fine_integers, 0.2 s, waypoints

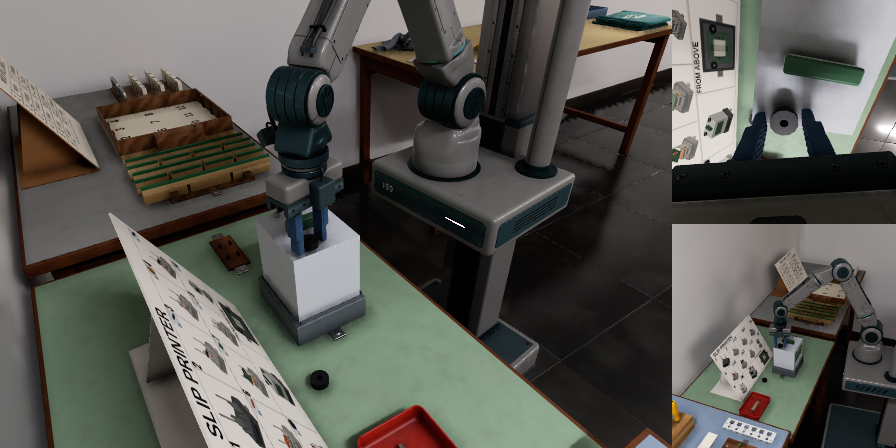R 527 124 195, 0 0 -100, -99 -14 0, 37. Base. Camera 853 615 610, -51 -66 -55, -78 62 -2
52714,12356,19525,23735,-20574,37,3736,0,0,0

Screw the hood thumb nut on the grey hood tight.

52720,12365,19514,28256,-13732,37,3735,1,1,0
